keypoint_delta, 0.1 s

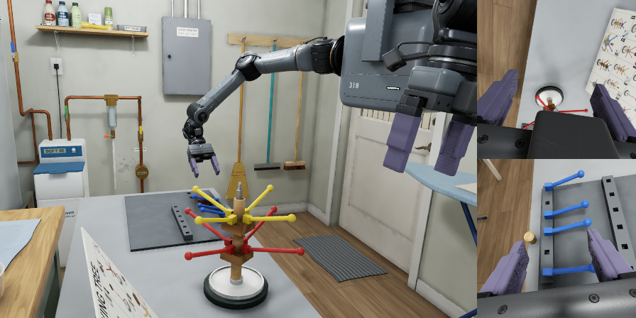R -107 388 1323, 34 63 -70, -91 3 -42, 74. L 257 117 476, -15 99 1, -90 -13 -41, 94. Base. Camera 550, 1 24 97, 100 -4 0

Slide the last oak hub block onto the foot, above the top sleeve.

R492515546491504496487502504 L500500500 B500500500
